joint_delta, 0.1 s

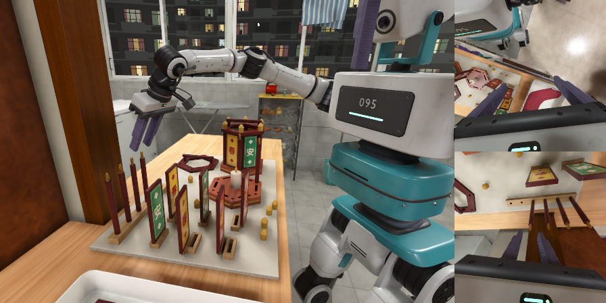R joints 113 15 -119 53 -88 79 -102, 694 -254 230, 37 -34 -87, 68 73 0, 40. L joints 160 36 -116 90 -35 110 -129, 330 200 455, 0 0 -100, 0 100 0, 128. Torso joints 366. Base. Camera 645 440 442, -28 -90 -34, -95 30 1

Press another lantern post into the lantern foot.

R501501500503500500502500 B500500500
